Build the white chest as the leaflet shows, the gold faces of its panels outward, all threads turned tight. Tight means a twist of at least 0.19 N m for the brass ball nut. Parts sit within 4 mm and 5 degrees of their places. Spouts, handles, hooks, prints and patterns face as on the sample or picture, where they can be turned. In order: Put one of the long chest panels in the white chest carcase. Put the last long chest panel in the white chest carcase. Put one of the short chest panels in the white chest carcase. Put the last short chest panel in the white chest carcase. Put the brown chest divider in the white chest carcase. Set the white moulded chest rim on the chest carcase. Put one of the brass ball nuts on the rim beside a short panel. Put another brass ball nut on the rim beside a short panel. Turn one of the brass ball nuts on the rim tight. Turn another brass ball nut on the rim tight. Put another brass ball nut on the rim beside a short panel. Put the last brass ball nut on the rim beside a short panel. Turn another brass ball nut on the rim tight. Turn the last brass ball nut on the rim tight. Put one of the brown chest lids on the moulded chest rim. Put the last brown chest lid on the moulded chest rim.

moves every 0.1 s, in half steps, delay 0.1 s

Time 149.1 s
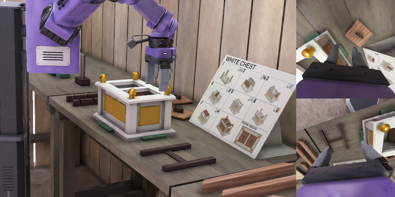C515 R510593638500600500458500591094e471507569 L520611743499600500600501493042e466511787

L576594505499366498500
L569590505499382498500
L556582503501404497500
L536560501501438497500e534540467
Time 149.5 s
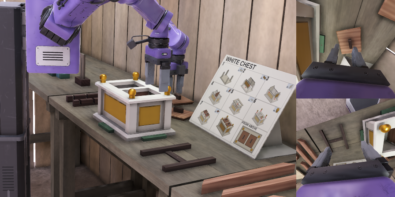C515 R510593637501600500458500591094e472507569 L533626744499600500578501562042e477517776

L517538501499466498500e518526484
Le506514499
hold
hold
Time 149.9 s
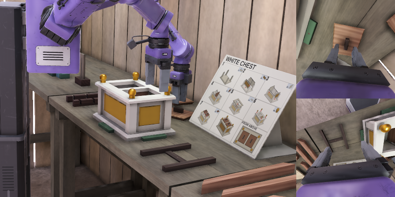C515 R510593637501600500458500591094e472507569 L537634744500600500558500581042e482522771

hold
L498518501
L499534503
L498548504503500501500
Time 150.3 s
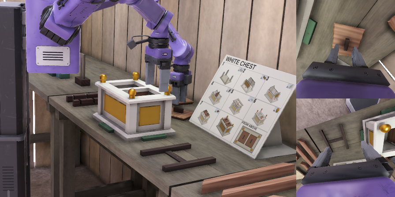C515 R510593637500600500458500591094e472507569 L537635744500600500558500582042e482522772

L500550504
L499542503
L501530502
hold
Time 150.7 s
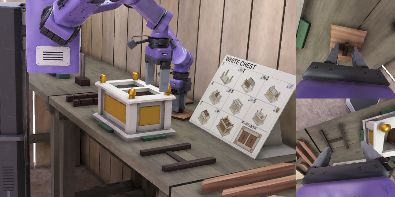C515 R510593637500600500458500591094e472507569 L537643745499600501558500582042e484527770

hold
hold
L498500501500500500465
hold
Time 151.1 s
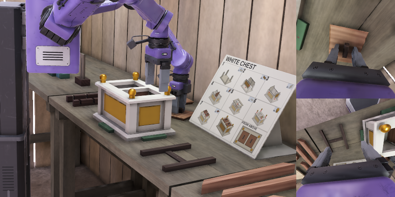C515 R510593638500600500458500591094e472507569 L537644745500600501558500582041e485528769

hold
hold
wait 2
L500472500
L500442500
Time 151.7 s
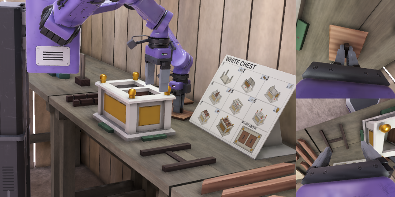C515 R510593638500600500458500591094e472507569 L537644745500600501558500582013e485528769

L502402499e470438521
L499376498e462428526
L499358498
L497352499
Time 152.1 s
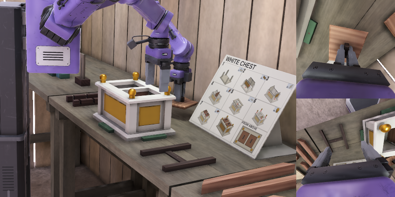C515 R510593637500600500458500591094e472507570 L537629745500600501558499582013e481520772

L494352494500496500500
L488358484500490500500
L468380456500474500500e452426487
L445408426498458501500
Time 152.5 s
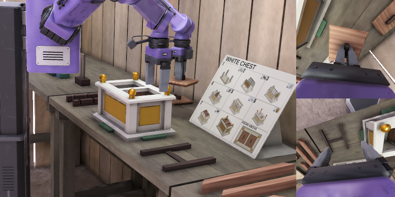C515 R510593638500600500458500591094e472507570 L536606743501600501555499583013e473507774

L428436401499444503500
L418454389499434503500
L414464384501430502500
L412468383500430500500
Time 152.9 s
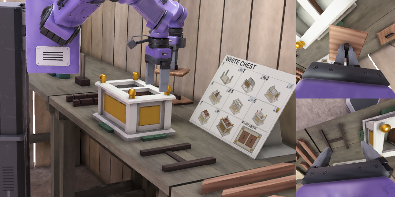C515 R510593638500600500458500591094e472507570 L525595728500600500528500596013e467495767

L412468383500430500500
L412468383498430501500e453448409
L412470383498428501500e449456409
L413476385499430503500
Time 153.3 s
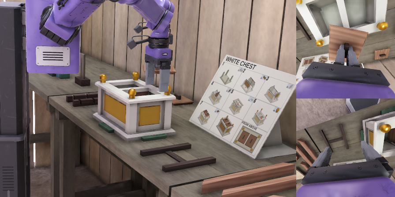C515 R510593637500600500458500591094e472507570 L512590709500600500490500599013e460485751

L421506394499436503500
L433540410498446501500
L453574439498464501500e513516426
L476588468e540530454
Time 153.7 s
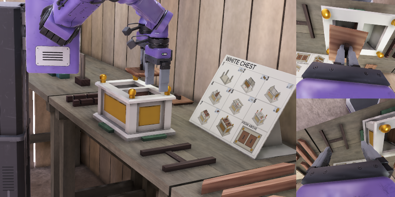C515 R510593637500600500458500591094e472507570 L500591693500600500457500590013e453480736

L491572489498492501500e543530478
L497546499e530520491
L498520501e512510497
Le504504500
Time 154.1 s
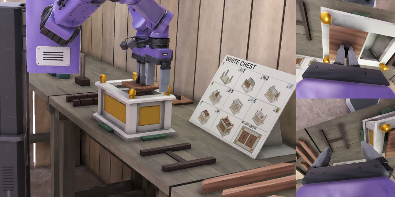C515 R510593638500600500458500591094e472507570 L498602691499600500452500588013e459484730

hold
hold
hold
hold
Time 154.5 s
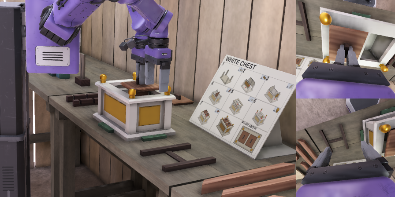C515 R510593637501600500458500591094e472507569 L498602690499600500452500588013e459485730

L500510500
L500518500
L500524500
L501524502
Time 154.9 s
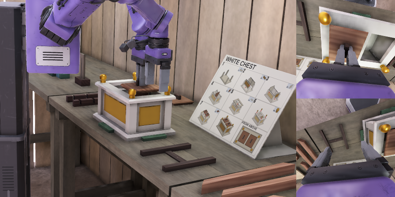C515 R510593637500600500458500591094e471507569 L498604690499600500452500588013e460485730

L501522502
L501518502
L500512500
hold
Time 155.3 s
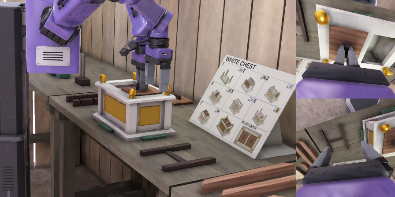C515 R510593638500600500458500591094e472507569 L498608691499600500452500588013e462487728

hold
hold
L500502500500500500529
hold
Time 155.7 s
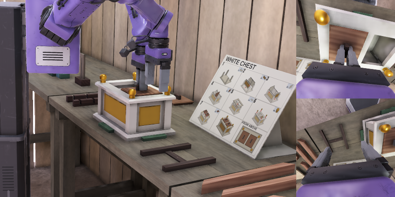C515 R510593637500600500458500591094e472507569 L498608690499600500452500588016e462487728

hold
hold
L500484500
L500458500
L505432516500506500500
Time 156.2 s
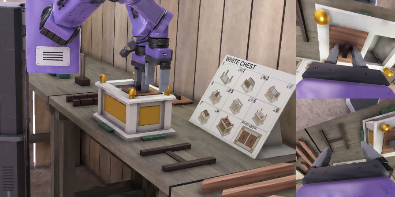C515 R510593637500600500458500591094e472507569 L498608690499600500452500588042e462487728

L516418544500518500500
L528436579500532500500
L541474609500544500500e507498606
L548512628500552500500e526518608
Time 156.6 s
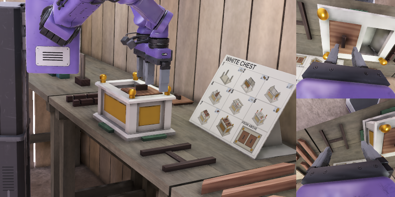C515 R510593637500600500458500591094e472507569 L500597696500600500459500591042e457483737

L552534635500556500500e534532608
L553542636500558500500e530540606
L550544636502558499500e525546606
L550544636502558499500
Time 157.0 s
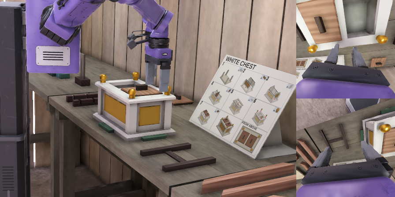C515 R510593638500600500458500591094e472507569 L508600716499600499487501599042e461486755

L551544637502558499500
L553544639502558499500
L553544639502558499500
L554544638502558499500e500572592
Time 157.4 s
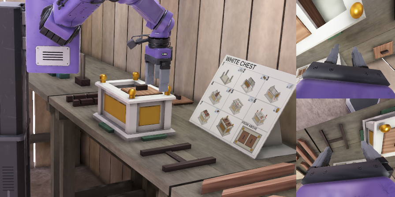C515 R510593637501600500458500591094e472507569 L516607738499600499520501598042e464495772

L553544636502558499500
L554544638501558497500
L553544639501558497500
L553544639501556497500
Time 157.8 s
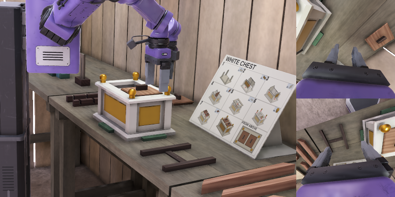C515 R510593637501600500458500591094e472507569 L524614760499600499550501586042e464507786

L553542639502556499500
L553544636502556499500e504582537
L553544636502558499500e511586529
L547554622502552499500
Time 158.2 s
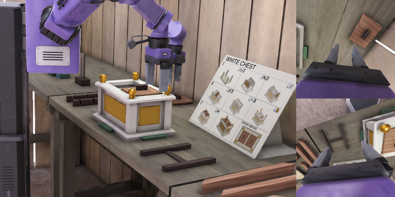C515 R510593638501600500458500591094e471507569 L532621782499600499575501567042e464520794

L537568595501540497500
L525568560501526497500
L513550529
L508526509
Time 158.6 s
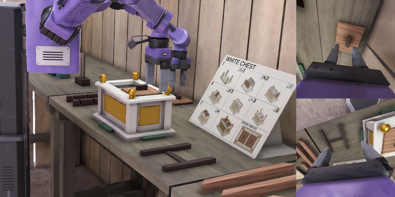C515 R510593638501600500458500591094e472507569 L538631799499600500589501546042e467532796

hold
hold
hold
hold
